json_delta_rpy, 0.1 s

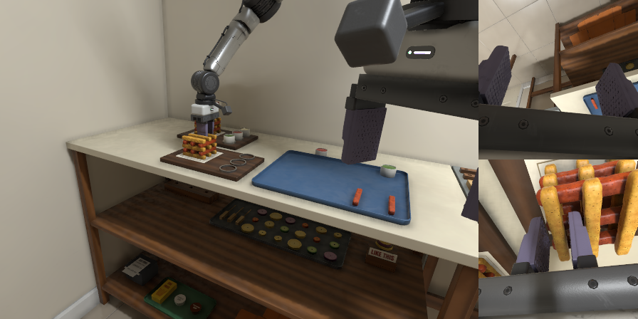R 363 -550 87, 0 0 -100, 82 58 0, 24. L 461 229 265, 0 0 -100, 0 -100 0, 94. Base. Camera 680 353 346, -42 -84 -35, -90 44 4

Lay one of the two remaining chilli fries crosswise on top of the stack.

{"right": {"position": {"x": -0.9, "y": 0.6, "z": 9.9}}}
